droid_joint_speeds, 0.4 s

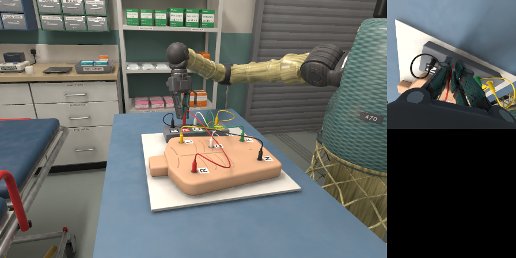R joints 146 108 48 121 96 98 133, 484 -559 93, 11 26 -96, -93 37 0, 10. Torso joints 564. Base. Camera 1105 125 435, -65 -65 -40, -72 70 3

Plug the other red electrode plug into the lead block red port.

[-0.01, 0.01, -0.01, 0.00, -0.02, -0.02, -0.01, 1.00, 0.000, 0.000, 0.000, 0.000]
